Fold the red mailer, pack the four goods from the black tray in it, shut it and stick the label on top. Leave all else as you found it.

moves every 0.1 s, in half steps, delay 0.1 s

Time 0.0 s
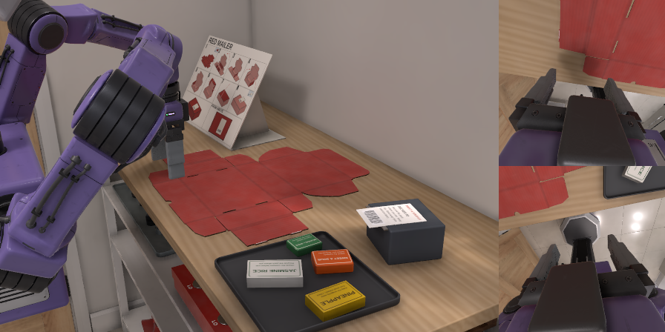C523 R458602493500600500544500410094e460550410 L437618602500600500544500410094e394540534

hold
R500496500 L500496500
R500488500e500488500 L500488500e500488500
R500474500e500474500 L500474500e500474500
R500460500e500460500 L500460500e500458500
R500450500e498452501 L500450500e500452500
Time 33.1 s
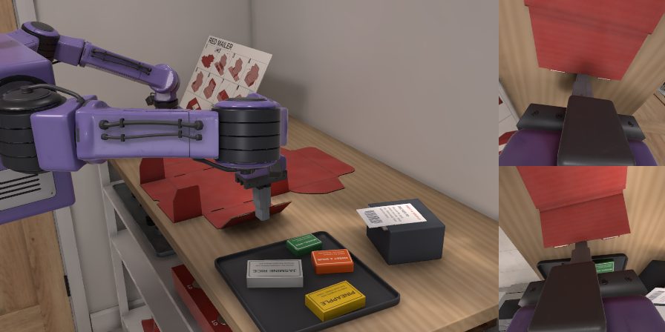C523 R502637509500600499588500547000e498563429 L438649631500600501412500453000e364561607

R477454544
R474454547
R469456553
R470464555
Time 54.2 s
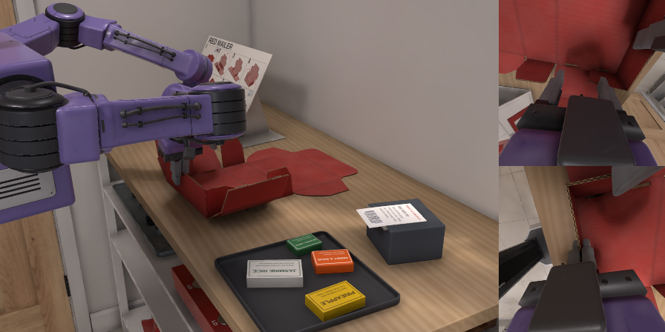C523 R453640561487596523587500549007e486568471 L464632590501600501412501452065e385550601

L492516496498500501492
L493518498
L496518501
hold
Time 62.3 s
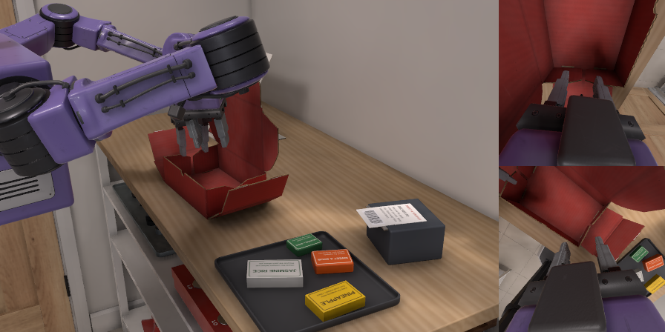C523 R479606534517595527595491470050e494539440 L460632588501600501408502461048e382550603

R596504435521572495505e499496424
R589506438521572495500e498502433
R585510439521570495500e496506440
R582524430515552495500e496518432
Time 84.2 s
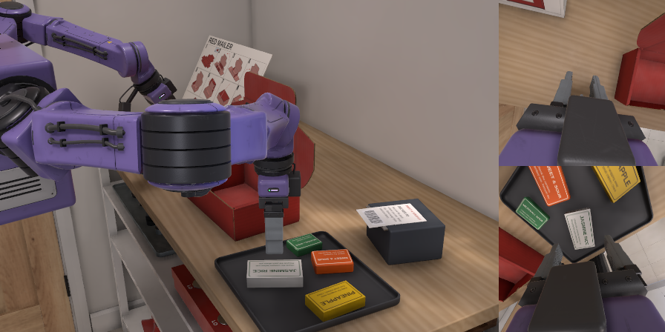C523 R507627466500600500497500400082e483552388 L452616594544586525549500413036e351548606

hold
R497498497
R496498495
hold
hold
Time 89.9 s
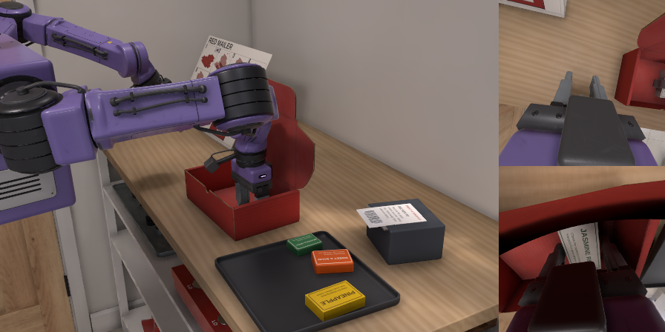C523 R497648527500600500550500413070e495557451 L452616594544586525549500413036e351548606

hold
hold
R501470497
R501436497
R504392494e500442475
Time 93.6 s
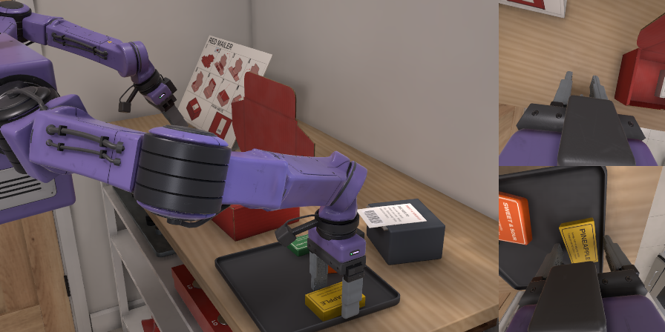C523 R531645445500600500546500411078e481559386 L452616594544586525549500413036e351548606

hold
R500502500501500502497
hold
R500502500501500502497
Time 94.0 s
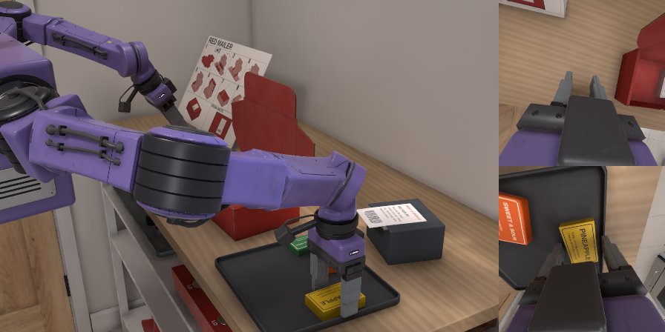C523 R531645445500600500546500411073e481559386 L452616594544586525549500413036e351548606

hold
R500502500500500500497
hold
R500502500500500500497
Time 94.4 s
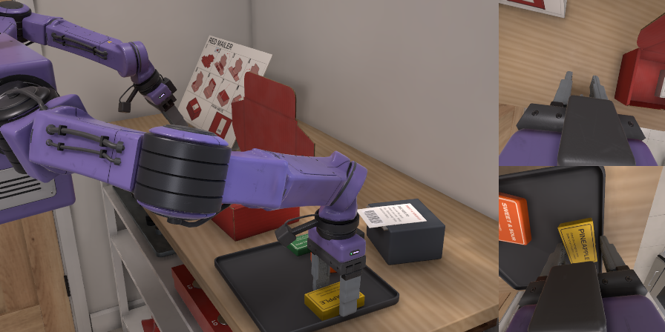C523 R531645445500600500546500411067e481558386 L452616594544586525549500413036e351548606

hold
R500502500503500501497
hold
R500502500500500500497
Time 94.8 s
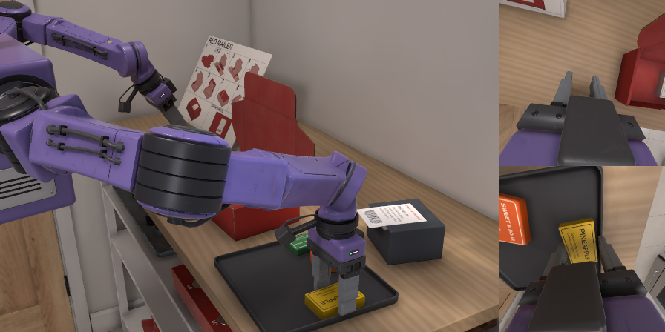C523 R531645445500600500546500411061e481559386 L452616594544586525549500413036e351548606

hold
R500502500500500500497
hold
R500502500501500502497
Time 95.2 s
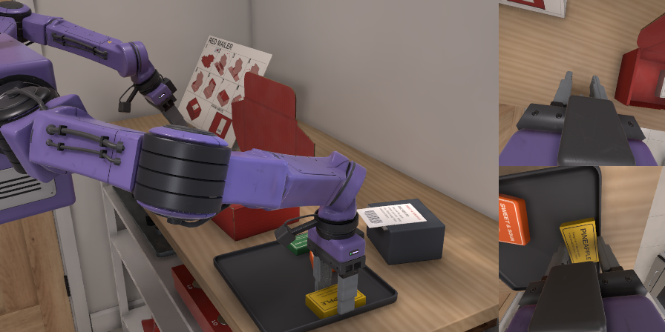C523 R531645445500600500546500411055e481559386 L452616594544586525549500413036e351548606

hold
hold
hold
R498472501
R496440508
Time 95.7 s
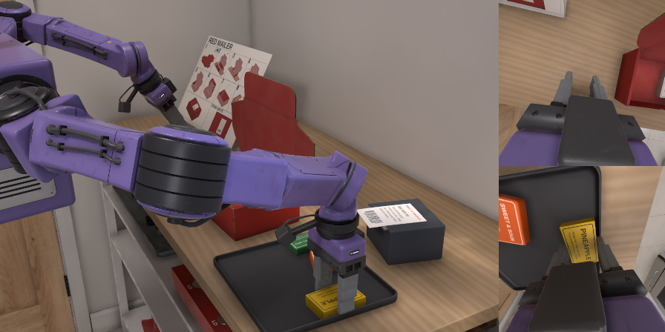C523 R531645445500600500546500411054e481558386 L452616594544586525549500413036e351548606

R485410537
R469402570e508484510
R455410602500498500500e524474534
R445426618
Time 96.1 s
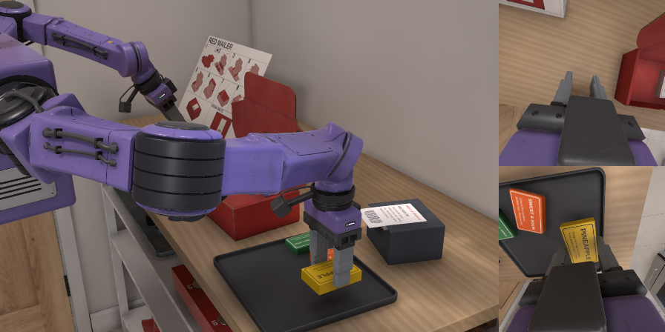C523 R529632450500600500546501411054e481556385 L452616594544586525549500413036e351548606

R442440628
R441450630
R439458631
R440462633502498499500e533456603
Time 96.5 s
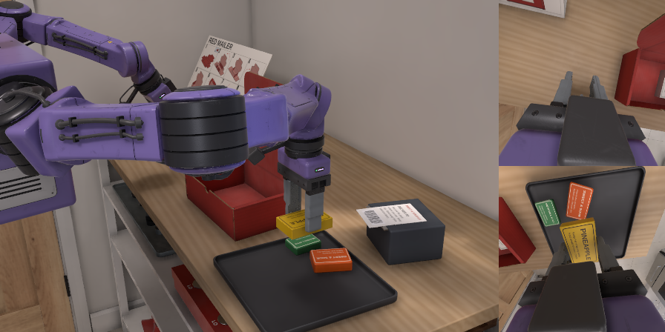C523 R519620473499600500547500412054e488549397 L452616594543586525549500413036e351548606

R439468635e529466609
R437474636e521468617
R437482638e514470626
R437488638e506478627
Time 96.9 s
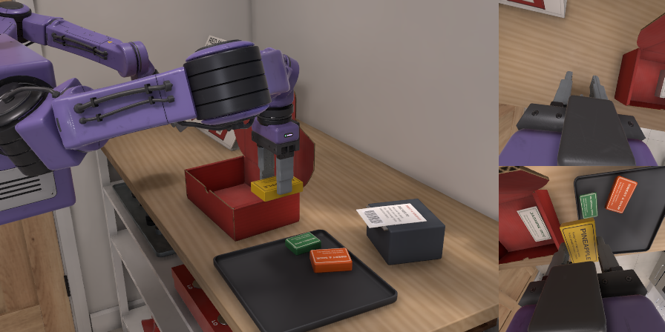C523 R508614497500600500548500412054e493541417 L452616594544586525549500413036e351548606

R437494638501498502500e497488632
R435500638e487494634
R437510638502498499500e478506634
R437522638e470518633
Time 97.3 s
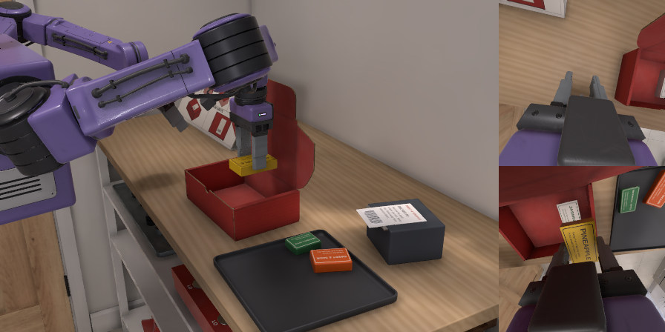C523 R497612522499600499548500412054e493538441 L452616594543587525549500413036e351548606

R441540630e463532627
R447558617503498501500e460548617
R466594579e471560582
R486620539e487572549
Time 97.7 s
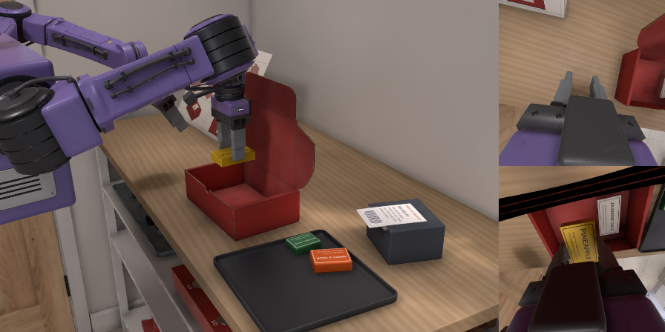C523 R485618546499600499549499413054e487543465 L452616594544586525549500413036e351548606

R501622508e497564522
R504602499e499556515
R505574496e500542506
R502552499501500497512
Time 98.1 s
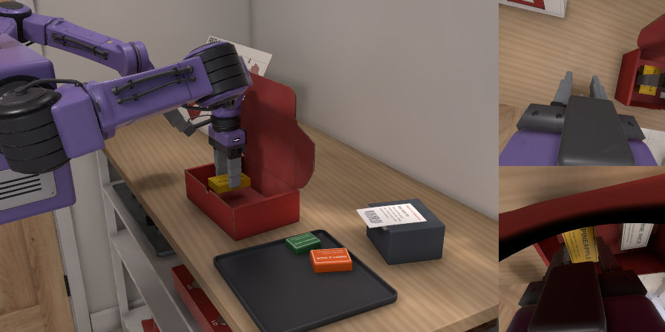C523 R483639551499600499549500413054e485554473 L452616594543587525549500413036e351548606

R500528500
hold
hold
hold
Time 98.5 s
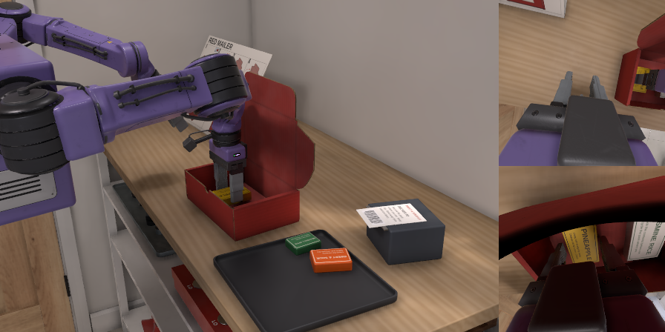C523 R483645551500600500549500413066e484558473 L452616594544586525549500413036e351548606

hold
hold
R500472500
R501440497
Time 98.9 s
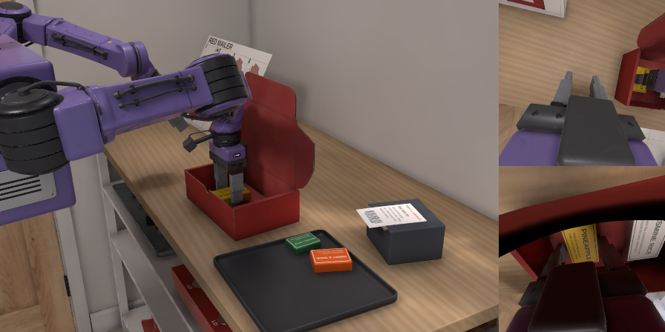C523 R483645551500600500549500413066e484558473 L452616594544586525549500413036e351548606

R502402489e511442471
R502386474501496502503e517434456
R506406437503480501500e534444421
R509442397505460502504e546460387
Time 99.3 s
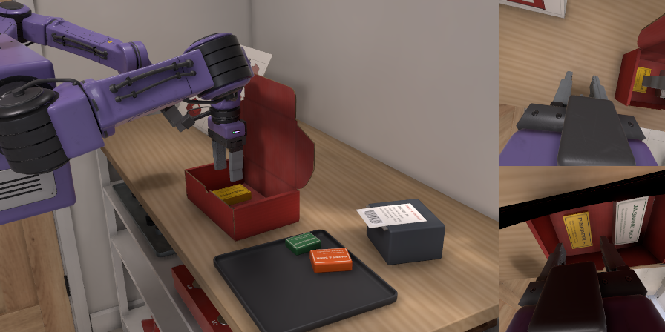C523 R484631549500600500550500413067e486549469 L452616594544586525549500413036e351548606

R514480368507444502500e551488360
R520496360508438504500e544506350
R526504366507434502500e532522352
R532506377509432501505e518528354
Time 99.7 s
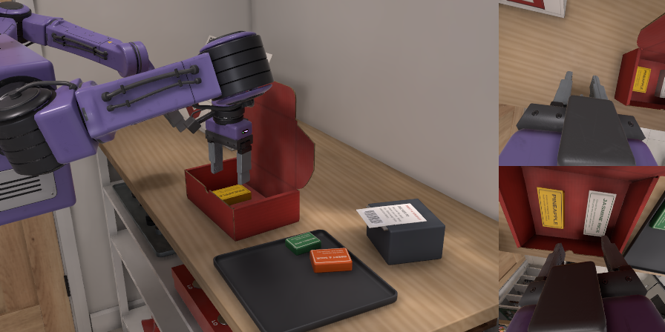C523 R486624526498600505576505436071e494545446 L452616594544587525549500413036e351548606

R538508390508430499500e506536369
R545506398508430499503
R553506408510430499500
R563506417512432498500
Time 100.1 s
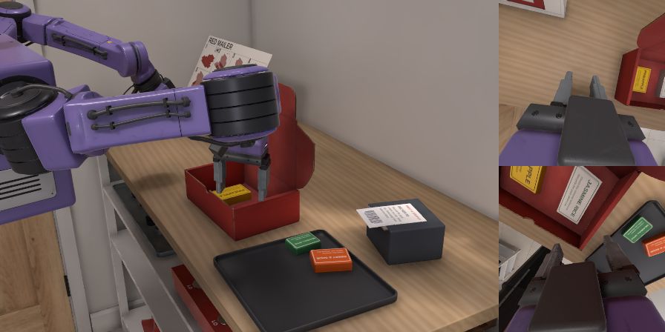C523 R493624506495599510596508474079e496551421 L452616594544586525549500413036e351548606

R575508428511432496500
R587508434511432494500
R601506444511436494500e486524458
R605504455511442494500e492522475
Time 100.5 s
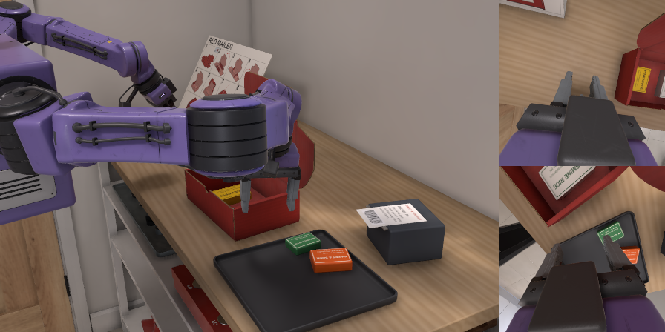C523 R507626492492599515598506518079e493555405 L452616594544586525549500413036e351548606

R595504468511452494500e497518491
R574502477509464495500e502514499
R544502487505480496500
hold
